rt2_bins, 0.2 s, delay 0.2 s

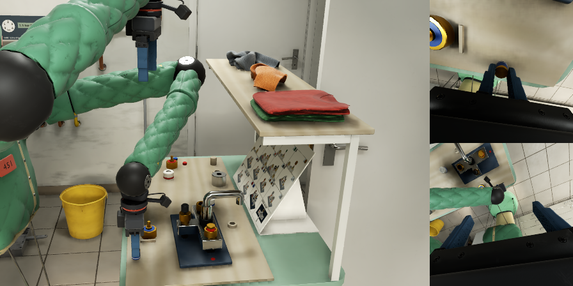R 538 -98 1376, 0 0 -100, 0 -100 0, 110. L 489 -58 877, 0 0 -100, 18 -98 0, 23. Camera 712 -1147 1593, -2 94 -35, 100 3 3

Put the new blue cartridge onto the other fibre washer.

0 128 128 128 128 128 128 0 128 128 131 128 128 128 212
